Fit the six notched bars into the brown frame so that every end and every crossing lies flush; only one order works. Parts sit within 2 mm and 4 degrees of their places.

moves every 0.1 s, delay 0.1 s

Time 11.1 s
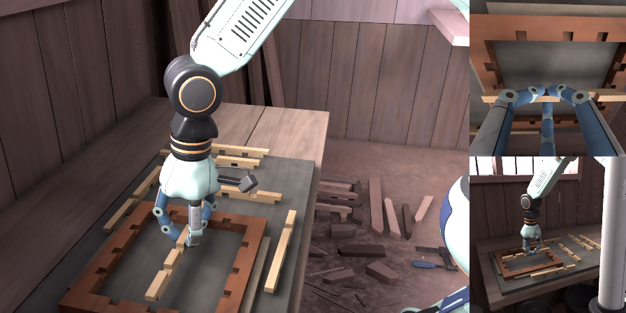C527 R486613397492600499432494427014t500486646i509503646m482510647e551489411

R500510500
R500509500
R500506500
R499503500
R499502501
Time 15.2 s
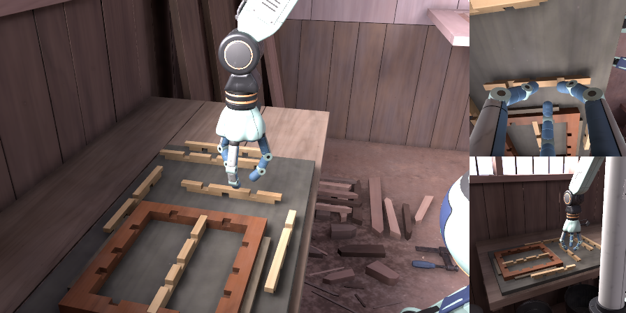C527 R508612446500600499567500426035t500474647i522513646m478513647e560480436

R500501501500498500500
hold
R500500500
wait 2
R500502500
R500505500
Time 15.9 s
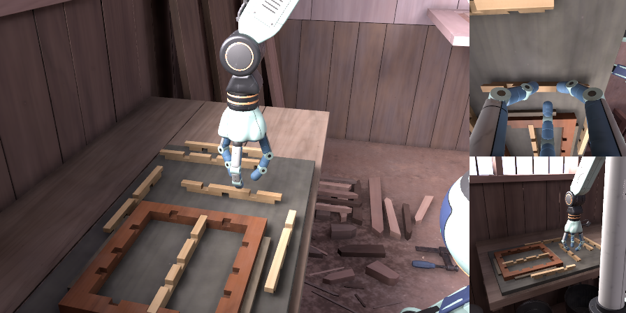C527 R509613447500600500570500429035t500474647i522513646m478513647e560480437

R499509500501500500500
R499512501
R500513500
R500511500t500505500i496498500m505497500
R499506500
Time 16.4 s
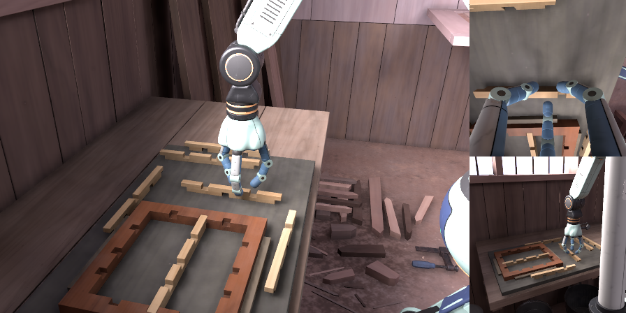C527 R508618448500600500570500429035t500474647i522513646m478513647e557484437

R500503500t500505500i496498500m505497500
Rt500505500i496498500m505497500
Rt500505500i496498500m505497500
Rt500505500i496498500m505497500
Rt500500499i495497500m501500499
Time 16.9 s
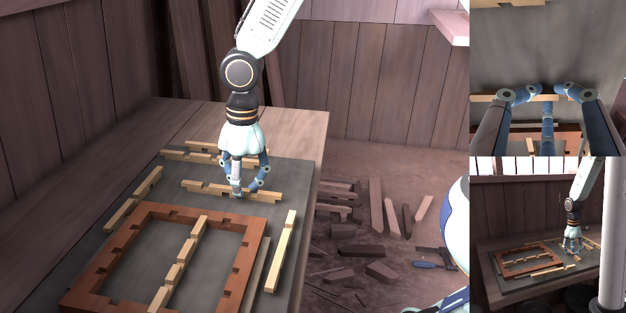C527 R508620448500600500570500429022t500482647i517510647m484509647e556485438

Rt500499500i495497500
Ri495497500
Ri494497499
Rt500501500i497499499m502499499
Rt500504498i494498497m506496497
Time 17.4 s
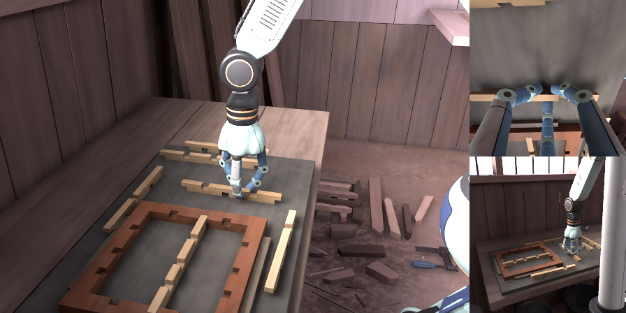C527 R508620448500600500570500429019t500481647i513506648m483510647e556485438

hold
R500498500
R500495500i496499498
R500488500
R500481500
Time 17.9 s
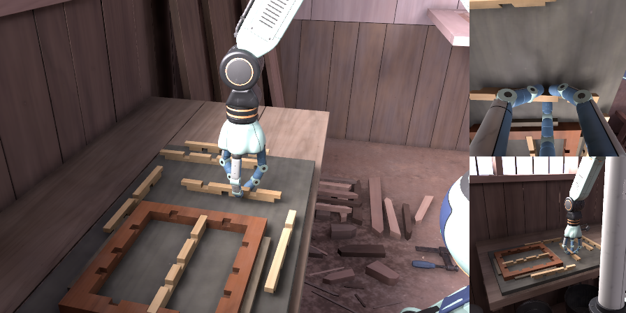C527 R508619448500600501570500429015t500484646i511505646m483509647e557484437

R499479499500502500500
R498482496500505500500
R495488490500513500500
R491493483500522500500
R486496475500532499500
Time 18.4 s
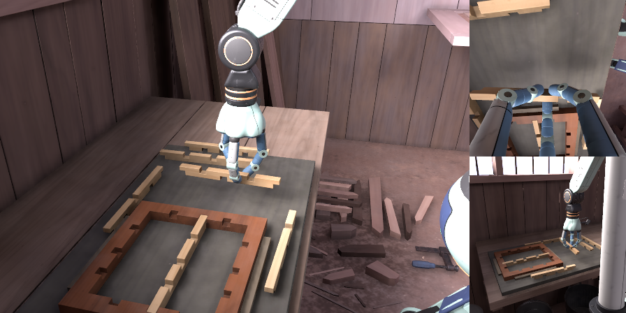C527 R507610445500600501563500422015t500484646i511504646m483509647e561479435

R483499470501539499500
R482500467501542500500
R483500466501543500500
R482500466501545500500
R482500466501544500500
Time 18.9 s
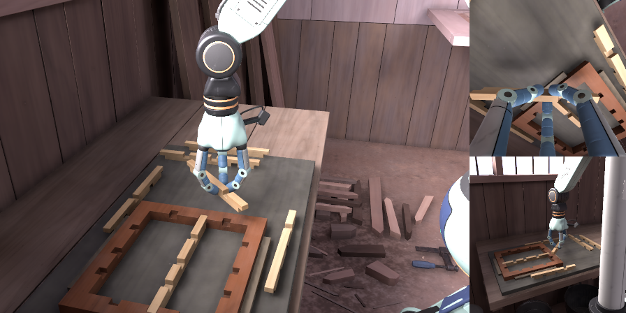C527 R497609427502600502488502401015t500484646i511504646m483509647e556483425

R481500466501544500500
R482500467501544500500
R482500467501544501500
R482500466501545501500
R482500467502544500500
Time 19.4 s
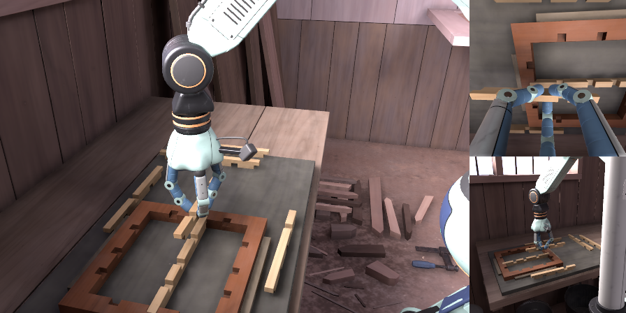C527 R488609410503600502423504437015t500484646i511504646m483509647e551488417

R482500466502544500500
R482500467502543501500
R482500466502544501500
R483501468502542501500
R483501470502540501500
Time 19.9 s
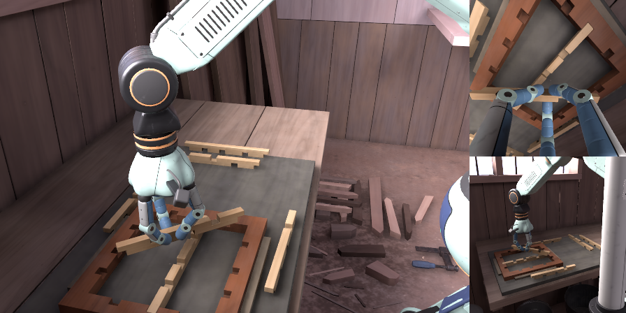C527 R478609392505600503401504515015t500484646i511504646m483509647e546497407

R486504474502534501500
R489507479501527501500
R492508487501518501500
R496507492500510501500
R498505496500504501500
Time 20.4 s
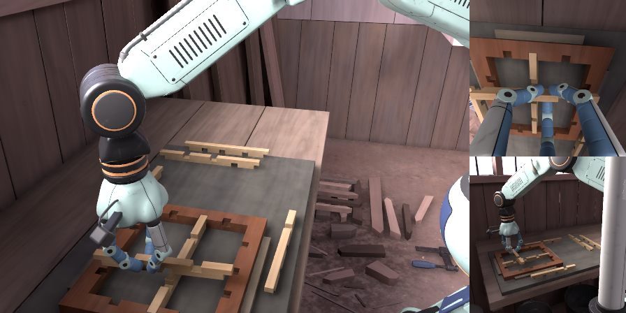C527 R471612379506600503425502566015t500484646i511504646m483509647e542507399

R499503499
R500501500500501500500
hold
hold
hold
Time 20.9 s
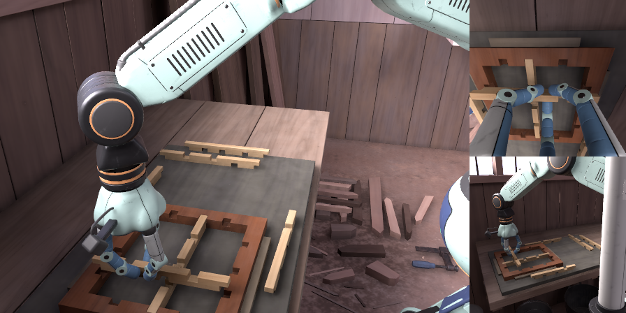C527 R471613378505600503428502570015t500484646i511504646m483509647e541509399

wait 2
R500500501
R501502501499499501500
R501503501499499502500
R500505501
R500508500
R500510500499500500500
